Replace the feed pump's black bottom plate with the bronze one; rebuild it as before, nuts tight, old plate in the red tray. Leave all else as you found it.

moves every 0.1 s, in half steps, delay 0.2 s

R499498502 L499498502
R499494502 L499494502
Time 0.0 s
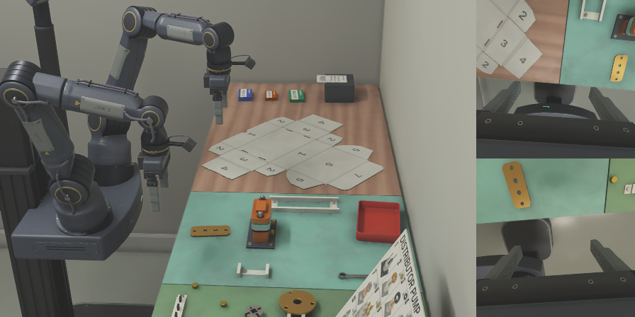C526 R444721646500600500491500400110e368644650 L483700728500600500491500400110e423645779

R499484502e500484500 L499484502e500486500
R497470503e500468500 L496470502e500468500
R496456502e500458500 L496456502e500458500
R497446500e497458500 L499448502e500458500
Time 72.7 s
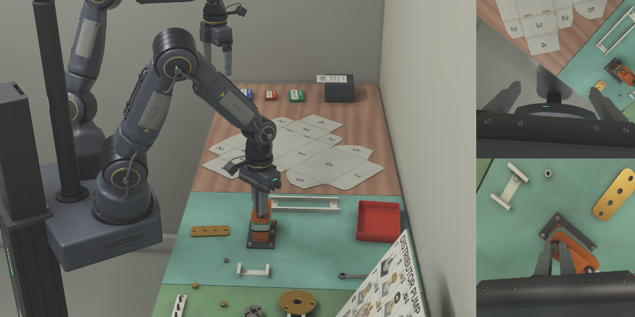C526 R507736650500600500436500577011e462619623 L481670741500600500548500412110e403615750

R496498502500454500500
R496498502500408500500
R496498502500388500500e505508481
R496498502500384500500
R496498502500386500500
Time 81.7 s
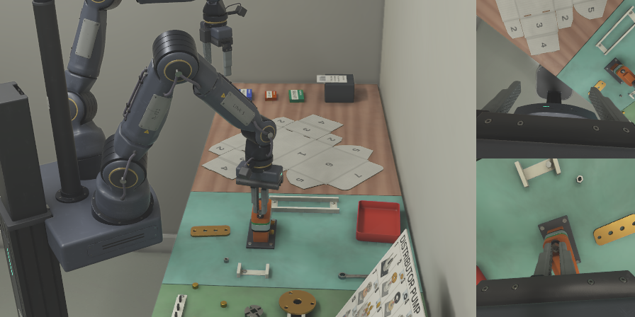C526 R507736650500600500401500514011e462620620 L481670740500600500548500412110e403615750

R496498502500386500500
R496498502500386500500
R496498502500386500500
R496498502500382500500e505510481
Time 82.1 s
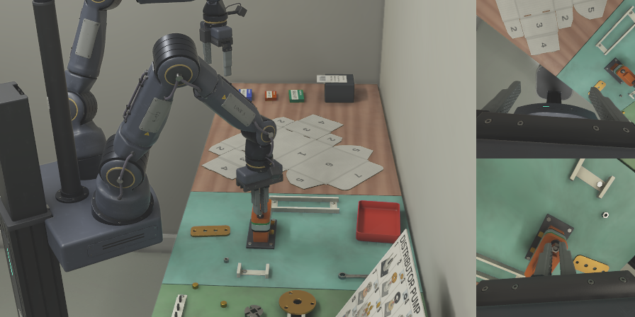C526 R507736650500600500423500437011e462621618 L481670741500600500548500412110e403615750

R496496502500386500500
R496496502500386500500
R497498500499386502500
R497498500499386502500
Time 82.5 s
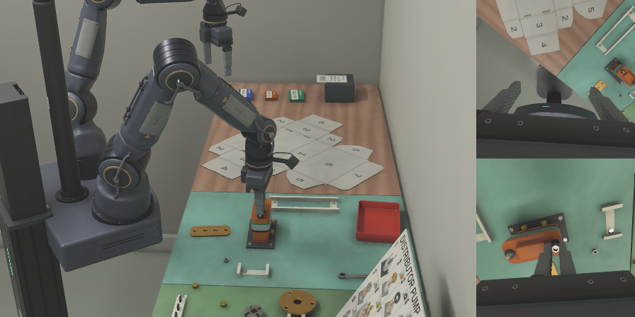C526 R507736651500600500497500400011e463623615 L481670741500600500548500412110e403615750

R497498500500384500500
R497498500500388500500e503510480
R497498500500384500500
R497498500500388500500
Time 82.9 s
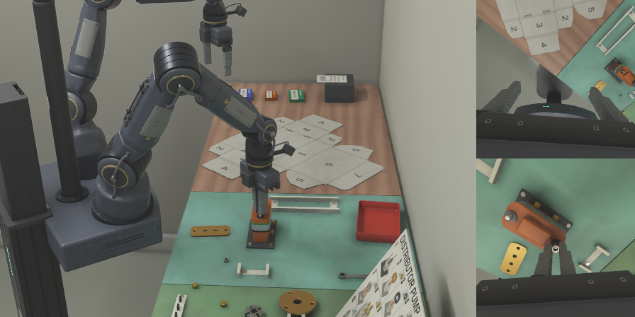C526 R507736651500600500573500431011e464625612 L481670741500600500548500412110e403615750

R497498500500384500500
R497498500500384500500
R497498500500386500500e505514478
R497496500500386500500
